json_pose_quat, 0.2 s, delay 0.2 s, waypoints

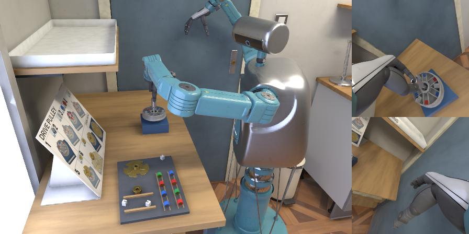R 418 -366 383, 0 0 -100, 100 0 0, 96, tips 15 -12 123, 21 106 124, 4 106 125. L 545 54 164, 0 0 -100, -38 92 0, 9, tips 15 -30 124, 16 -63 125, 7 -45 63. Base. Camera 215 1153 694, 17 -86 -48, -98 -21 2
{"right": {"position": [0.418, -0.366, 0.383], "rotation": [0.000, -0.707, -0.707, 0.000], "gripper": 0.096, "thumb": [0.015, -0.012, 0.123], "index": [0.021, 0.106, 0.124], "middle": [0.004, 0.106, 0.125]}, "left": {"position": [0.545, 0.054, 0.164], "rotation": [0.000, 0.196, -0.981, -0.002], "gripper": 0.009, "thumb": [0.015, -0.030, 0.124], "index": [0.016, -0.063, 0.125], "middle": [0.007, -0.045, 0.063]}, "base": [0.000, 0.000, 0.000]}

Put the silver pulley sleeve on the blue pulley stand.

{"left": {"position": [0.546, 0.054, 0.132], "rotation": [-0.002, 0.200, -0.980, 0.002], "gripper": 0.000, "thumb": [0.017, -0.044, 0.120], "index": [0.018, -0.050, 0.120], "middle": [0.007, -0.045, 0.062]}, "base": [0.000, 0.001, 0.000]}
